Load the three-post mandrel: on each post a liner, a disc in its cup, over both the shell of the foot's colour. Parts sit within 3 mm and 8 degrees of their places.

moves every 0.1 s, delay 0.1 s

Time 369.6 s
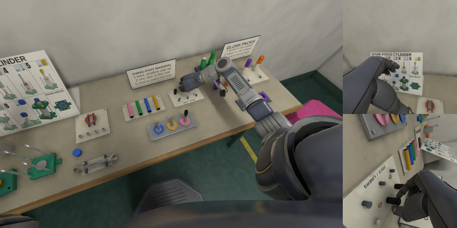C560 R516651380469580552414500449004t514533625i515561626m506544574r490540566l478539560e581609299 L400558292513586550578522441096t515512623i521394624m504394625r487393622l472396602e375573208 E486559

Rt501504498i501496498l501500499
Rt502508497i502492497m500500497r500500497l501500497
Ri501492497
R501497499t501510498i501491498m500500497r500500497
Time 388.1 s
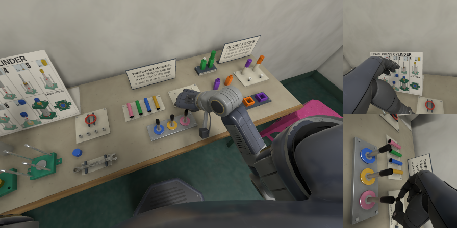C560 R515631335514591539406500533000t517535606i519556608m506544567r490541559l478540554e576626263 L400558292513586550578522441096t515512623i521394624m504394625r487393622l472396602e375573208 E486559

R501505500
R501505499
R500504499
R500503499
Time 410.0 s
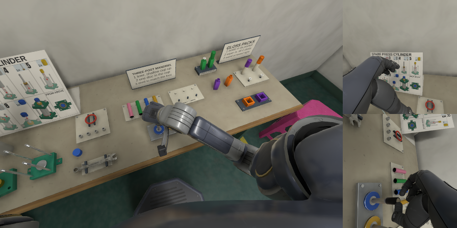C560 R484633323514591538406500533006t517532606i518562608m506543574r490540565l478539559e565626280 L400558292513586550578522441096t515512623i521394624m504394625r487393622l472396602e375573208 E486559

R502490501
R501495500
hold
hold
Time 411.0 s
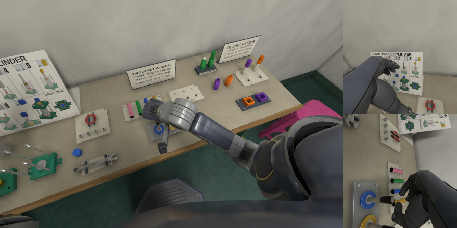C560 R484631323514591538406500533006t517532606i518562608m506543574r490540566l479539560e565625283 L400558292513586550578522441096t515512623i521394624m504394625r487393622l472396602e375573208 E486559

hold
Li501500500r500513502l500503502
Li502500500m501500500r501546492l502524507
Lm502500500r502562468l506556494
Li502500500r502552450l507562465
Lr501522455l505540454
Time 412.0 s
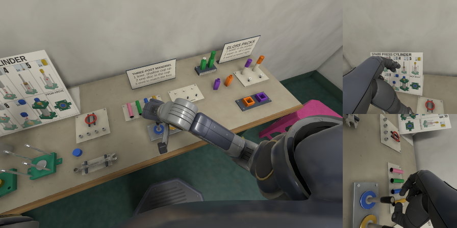C560 R484631323514591538406500533006t517532606i518562608m506543574r490540566l479539560e565625283 L400558292513586550578522441096t515512623i524395624m506394625r490460569l479462562e375573208 E486559

R512493518502493501500 L513508507500508505500t500489501i500515501m500512500
R520492525503488501500 L518512512500512508500t500485501i500512500m500512500
R527493527503484501500 L521514514499514510500t500487500i500510499m500512500
R530493527504483501500 L523515514499515510500t500487500i500511500m500512500
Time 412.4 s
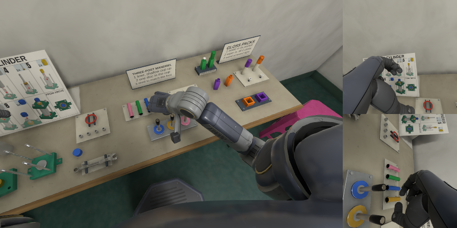C560 R492628334506590543401499516006t517532606i518562608m506543574r490540566l479539560e574622283 L406563297511588547564530429072t515496624i524411625m506408625r490460566l478461560e375578212 E486559

R531493527504483501500 L523516514500515509500t500487500i500512500m500512500
R530493527504482501500 L522516514500515509500t500488500i500512500m500512500e502511510
R530493527504482502500 L522515514500515510500t500489500i500512500m500512500
R530493527503482502500 L522515514500515510500t500491500i500512500m500512500
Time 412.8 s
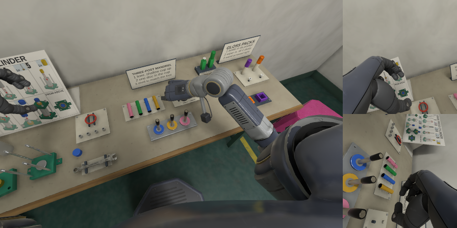C560 R506624348490587549401496486006t517532606i518562608m506543574r490540566l479539560e587615284 L417572305509590544538538415039t515480624i524428625m506426625r490460566l478461560e376583217 E486559

R530493527503482501500 L521516514500515510500t500491500i500505500m500511500
R530493527504482501500 L521516514499515510500t500496500i500504500m500505500
R529493527504482501500 L522515514499515509500t500497500m501504500
R529493528504482501500 L522515514500515509500t500500499m500501500e500503513
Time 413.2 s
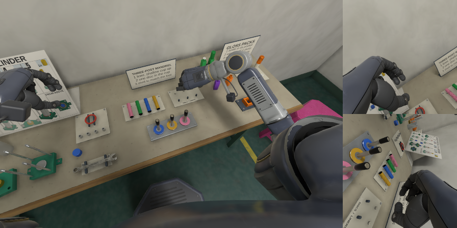C560 R518622359477584549407496463006t517532606i518562608m506543574r490540566l479539560e593607289 L425578311505591541514540409027t515475624i524434625m506433625r490460566l478461560e376586224 E486559

R529493528504482501500 L521516514500515510500t500491498i499505499m500505498r500500499l500500499
R529493528504482501500 L521516514500515510500t500499500i500501500m500501500r499500500l501500500
R529493528504483501500e501474527 L521516513500515509500t500493499i499504499m500504499r500500499l501500499
R529493528504483501500 L521516513500515509500t500502501i500498500m500498501
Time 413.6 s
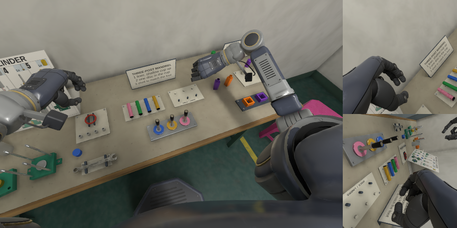C560 R530618372462581545421497439006t517532606i518562608m506543574r490540566l479539560e594597300 L434586317501592540487539409020t515471624i523436625m506436625r490460566l479461559e376587230 E486559

R529493528504483501500 L521515514500515509500r500500501l500500501
R525494524504485501500 L521515514500515509500r500500501l500500501
R520495519503488500500 L521516513499515510500e499492522
R512497511502493499500 L521516513499515510500e500490524
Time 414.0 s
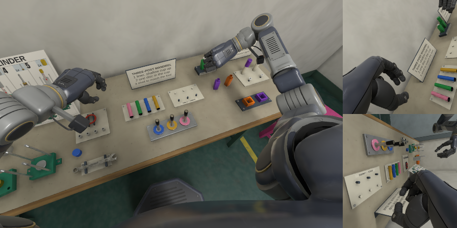C560 R540616382451578539437499422006t517532606i518562608m506543574r490540566l479539560e589585312 L444593324496592539460534415022t515472624i523435625m506435625r490460566l479461560e376585240 E486559

L521515513500515509500e502492524
L521515513500515509500
L521516513500515509500
L521516514500515509500
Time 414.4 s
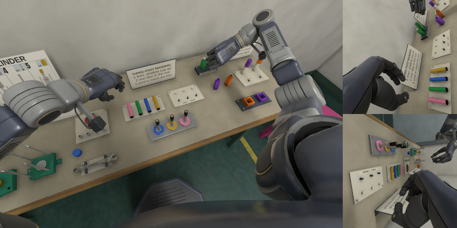C560 R541616384450578539439500421006t517532606i518562608m506543574r490540566l479539560e588583313 L454601331491591540434525429022t515472624i523435625m506435625r490460566l479461560e377581251 E486559

L521516514500515510500
L521516513500515510500
L521515513500515509500
L521515513499515509500
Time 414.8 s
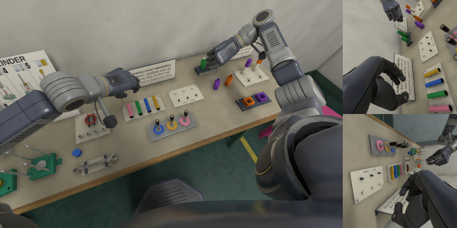C560 R541616383451578539439500421006t517532606i518562608m506543574r490540566l479539560e588584313 L463609338487590542417513446022t515472624i523435625m506435625r490460566l479461560e381577263 E486559

L520516513500515509500e513486528
L519515512500514509500e514488526
L517513511500513508500e515492523
L512508507500508505500e510495515
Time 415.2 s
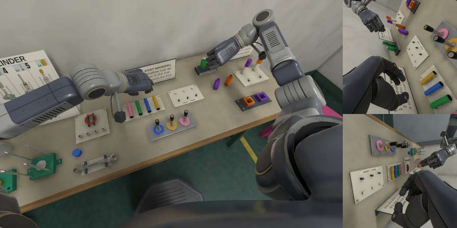C560 R541616383451578539439500421006t517532606i518562608m506543574r490540566l479539560e588584313 L471615343484589544407501463022t515472624i523435625m506435625r490460566l479461560e387572275 E486559

L504502502500503501500
hold
hold
hold
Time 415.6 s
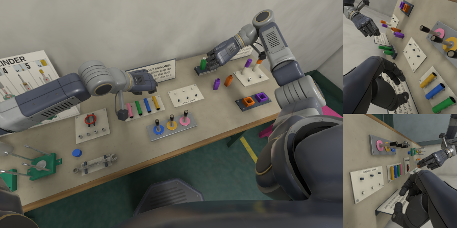C560 R541616383450578539439500421006t517532606i518562608m506543574r490540566l479539560e588584313 L472615344484588544406500465022t515472624i523435625m506435625r490460566l479461560e388572276 E486559

R500499499
hold
L499500498
L499500497
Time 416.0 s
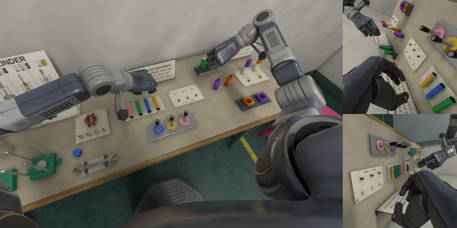C560 R541616383450578538439500421006t517532606i518562608m506543574r490540566l479539560e588584313 L472615344484588544406500465022t515472624i523435625m506435625r490460566l479461560e387572276 E486559

hold
hold
L500499499
Le502505501
Le505522498
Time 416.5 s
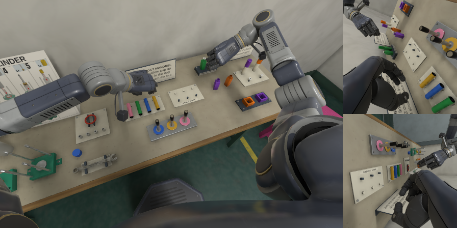C560 R541616383450578539439500421006t517532606i518562608m506543574r490540566l479539560e588584313 L472615344484588544406500465022t515472624i523435625m506435625r490460566l479461560e387573276 E486559

Le510538495
Le514543494
Le518541494
Le520539494
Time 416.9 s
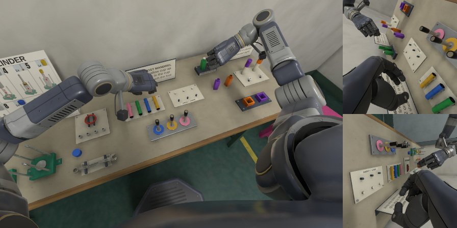C560 R542615383451578539439500421006t517532606i518562608m506543574r490540566l479539560e588583313 L472615344484588544406501465022t515472624i523435625m506435625r490460566l479461560e393590273 E486559

Le523536494
Le525534494
Le527530495
Le528527495
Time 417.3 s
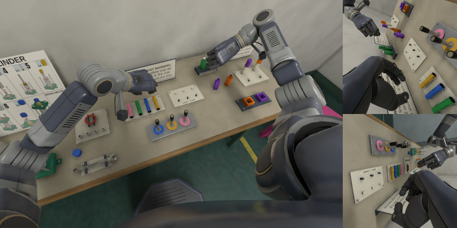C560 R541616384450578539439500421006t517532606i518562608m506543574r490540566l479539560e588583313 L472615344484589544406501465022t515472624i523435625m506435625r490460566l479461560e404606270 E486559

Le529524495
Le529522496
Le527518496
hold
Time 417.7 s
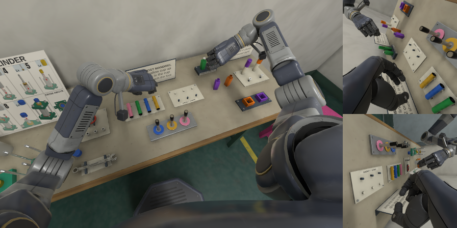C560 R541616384451578538439500421006t517532606i518562608m506543574r490540566l479539560e588583313 L472615344484589544406501465022t515472624i523435625m506435625r490460566l479461560e416615268 E486559

hold
hold
L497507503496500498500
L496516507491500496500
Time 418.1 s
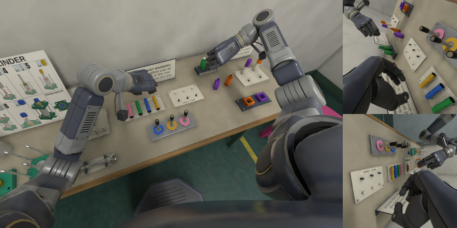C560 R541616384450578539439500421006t517532606i518562608m506543574r490540566l479539560e588583313 L472616344484589543406500465022t515472624i523435625m506435625r490460566l479461560e417616268 E486559

L496521509488501494500
L495524510486501493500
L494525511486500493500
L494525512486500493500
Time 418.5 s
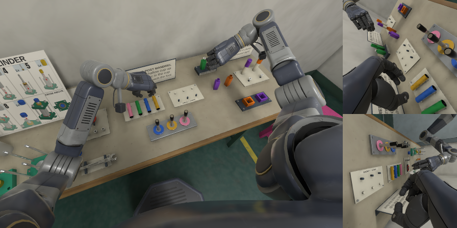C560 R541616384450578539439500421006t517532606i518562608m506543574r490540566l479539560e588583313 L470626348493597525406502466022t515472624i523435625m506435625r490460566l479461560e418614271 E486559

L494526511486501493500
L494526511486501493500
L494526511486500493500
L494525511486500493500
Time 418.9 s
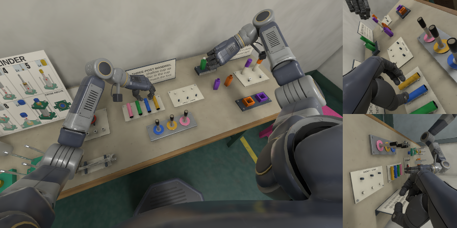C560 R541616383451578539439500421006t517532606i518562608m506543574r490540566l479539560e588583313 L468638353504600502406505466022t515472624i523435625m506435625r490460566l479461560e419610277 E486559

L495521508489500494500
L496515505492500496500
L498508502496500498500
hold
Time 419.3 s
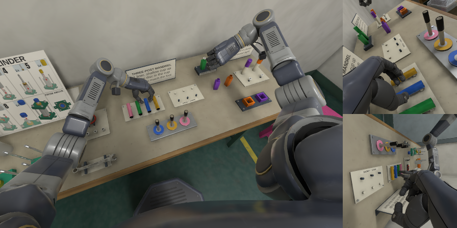C560 R541616383450578539439500421006t517532606i518562608m506543574r490540566l479539560e588583313 L467647356512598486406507465022t515472624i523435625m506435625r490460566l479461560e422606282 E486559

hold
hold
L499507499
L499514499
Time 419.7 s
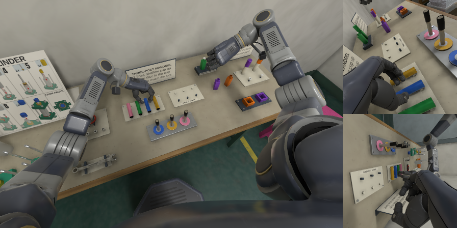C560 R541616383450578539439500421006t517532606i518562608m506543574r490540566l479539560e588584313 L467648356512598487406507465022t515472624i523435625m506435625r490460566l479461560e422606282 E486559

L499514499
L499511499t500496500i500503500m500504500
L499507499t500495500i500504500m500505500
L499504499t500495500m500505500
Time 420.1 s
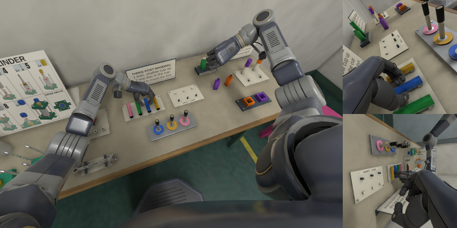C560 R541616383450578538439500421006t517532606i518562608m506543574r490540566l479539560e588583313 L467653356512598486406507465019t515470624i523436625m506436625r490460566l479461560e423607282 E486559

L499501499500500500500t500498500i500499500m500500499
Lt500493498i500503499m500504498r500500499l500500499
Lt501485495i499507498m500508497r500500497l500500497
Lt502480493i499511497m500511496l501500497
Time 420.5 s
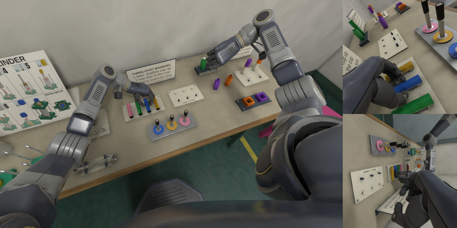C560 R541616383450578539439500421006t517532606i518562608m506543574r490540566l479539560e588583313 L467654356512598486406507465016t515468624i524437625m506437625r490460566l479461559e423607282 E486559

L500497498r500500497
L500487497501500500500t502481493m499511495r500500497l501499497
L501476496503500502500
L504471491507500505500t502480493r500500497
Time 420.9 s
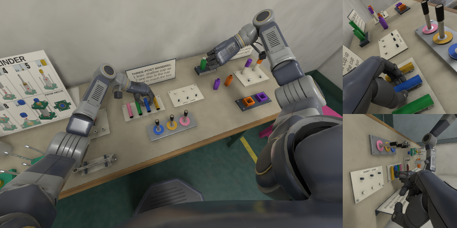C560 R541616383450578538439500421006t517532606i518562608m506543574r490540566l479539560e588583313 L467650356511599487406506465014t515467624i524438625m507438625r490460562l479460555e422608281 E486559

L508471486511500508500r500500497l500500498
L509474484513500510500
L509477483513500511500r500499497l500500498
L510479483513500511500
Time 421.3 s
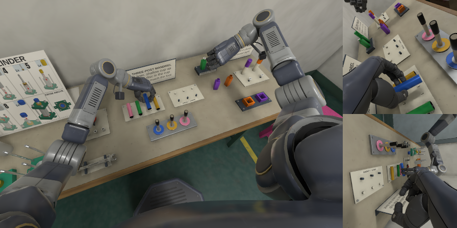C560 R541616383450578538439500421006t517532606i518562608m506543574r490540566l479539560e588584313 L470638351498600505406500466014t515467624i524438625m506438625r491460559l479460553e420612274 E486559

L510480484514500510500
L509481484514500510500r499499499l500499499e497504493
L509483484514500511500
L509485484514501511500
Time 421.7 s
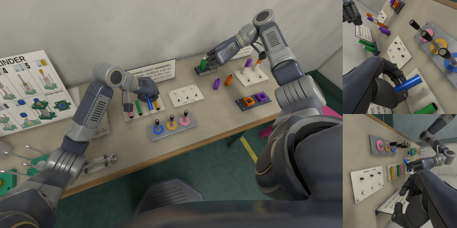C560 R541616383450578538439500421006t517532606i518562608m506543574r490540566l479539560e588583313 L474629345480594529407491464014t515467624i524438625m506438625r490459557l479459552e419615270 E486559

L510487483513501510500m499510496r500499499l500499499
L509489484513500510500
L509490485514500511500
L509492484514500511500
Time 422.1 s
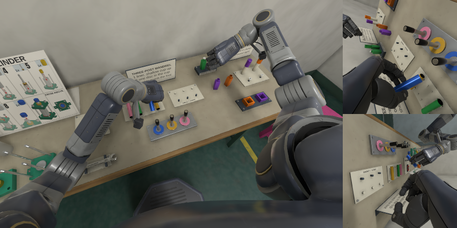C560 R541616384450578538439500421006t517532606i518562608m506543574r490540566l479539560e588583313 L477624340467583545409484462014t515467624i524438625m506438625r490458556l478458551e421617268 E486559

L508493484514500510500
L508493484514500510500
L509494484514500511500
L509495485514500511500
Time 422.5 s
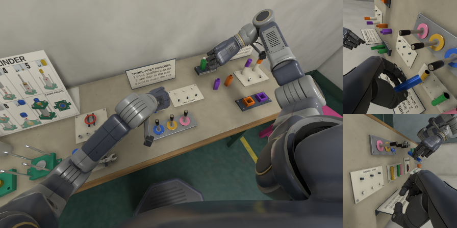C560 R541616384450578538439500421006t517532606i518562608m506543574r490540566l479539560e588583313 L481620334455565561412478458014t515467624i524438625m506438625r490458556l478458551e423620265 E486559

L508496485513500511500
L508498485514500511500
L508501485514500510500e502503496
L507504486514499510500e501502496
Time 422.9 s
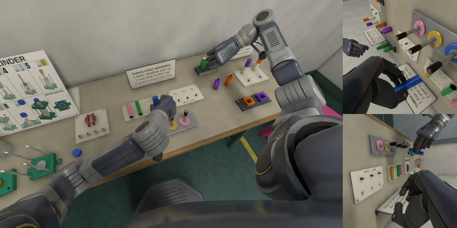C560 R541616384450578538439500421006t517532606i518562608m506543574r490540566l479539560e588583313 L485618328446542573416473453014t515467624i524438625m506438625r490458556l478458551e425622263 E486559

L507506487513499510500
L506506488511500509500
L504506490509501507500
L502504495
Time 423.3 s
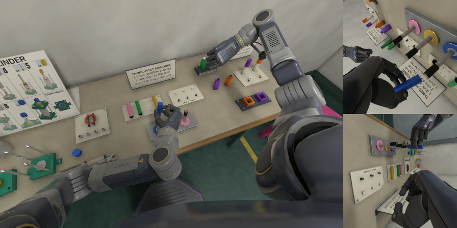C560 R541616384450578539439500421006t517532606i518562608m506543574r490540566l479539560e588583313 L488620323442520579420471448014t515467624i524438625m506438625r490458556l478458551e425623261 E486559

hold
Li498510497r500499500
hold
hold
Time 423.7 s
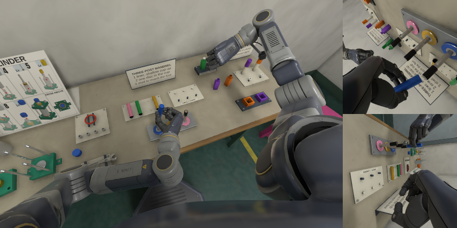C560 R541616384450578538439500421006t517532606i518562608m506543574r490540566l479539560e588583313 L488621322442518579420471448014t515467624i524438625m505438625r490457556l478458551e425623261 E486559

L498502498500500501500
L497504498
L497504499500500501500
L498502499
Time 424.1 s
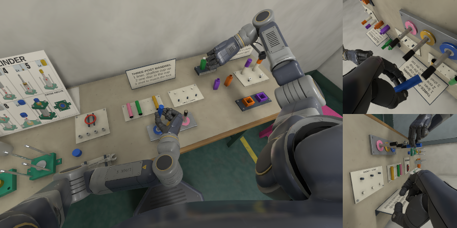C560 R541616384450578539439500421006t517532606i518562608m506543574r490540566l479539560e588583313 L488622322441517579420469448014t515467624i523438625m505439625r490457556l478458551e424623260 E486559

L498500498
L497500497
L495501496503499496500
L494501496506499491500
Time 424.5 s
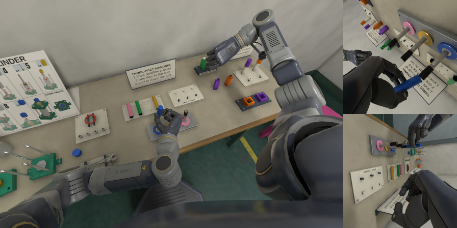C560 R541616384450578538439500421006t517532606i518562608m506543574r490540566l479539560e588583313 L487622321441517579420472447014t515467624i523438625m505439625r490457556l478458551e423623259 E486559

L495501496507500489500
L495502496507500489500
L495503496507500490500
L496504496506500491500
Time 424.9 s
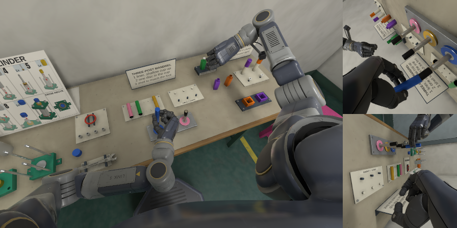C560 R541616384450578538439500421006t517532606i518562608m506543574r490540566l479539560e588583313 L485624320444518581417491445014t515467624i523438625m505439625r490457556l478458551e416621258 E486559

L497503497505500494500t501480493i499511496m500509497
L498501498502500497500
L499500499
hold
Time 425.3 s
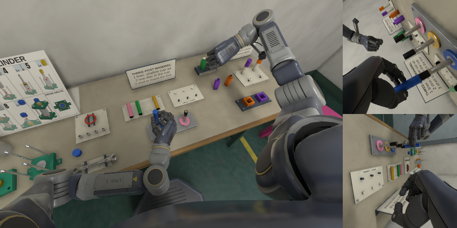C560 R541616384450578538439500421006t517532606i518562608m506543574r490540566l479539560e588583313 L484624320445518582417499445014t515467624i524438625m506439625r490457556l478458551e414620258 E486559

hold
L499506499
L499513499
L499518499
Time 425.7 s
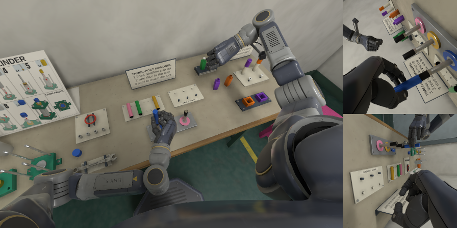C560 R541616384450578539439500421006t517532606i518562608m506543574r490540566l479539560e588583313 L484627320445518582417498445014t515467624i524438625m506439625r490457556l478458551e414620258 E486559

L499521498
L499521499
L500520499
L500516498
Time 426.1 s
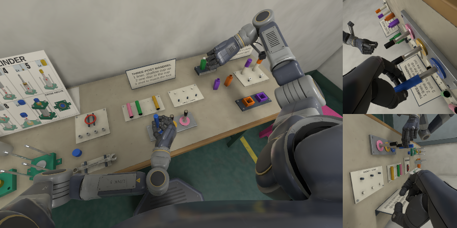C560 R541616384450578539439500421006t517532606i518562608m506543574r490540566l479539560e588583313 L484636320445518582417498445014t515467624i524438625m506438626r490457556l478458551e414620258 E486559

L499511498t501485495i498508498m500507497
L499507499t500495498i499503499m500503499
L499503499t500501500i500499500m500499500
L500501499t500502500i501498500m500498500
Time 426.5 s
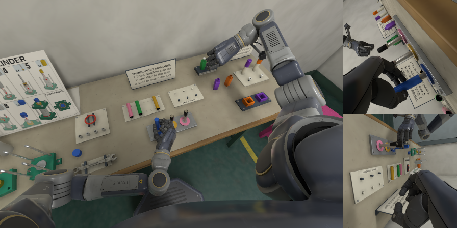C560 R541616384450578539439500421006t517532606i518562608m506543574r490540566l479539560e588583313 L484640320445518582417498445016t515468624i523438625m506438626r490457556l478458551e414620258 E486559

Lt500503500i501497500m500496500
Lt500504500i500496500m500496500
Lt500506500i500494500m500494500r500502503l500502504
L499498499i500496500r500503504l500501503
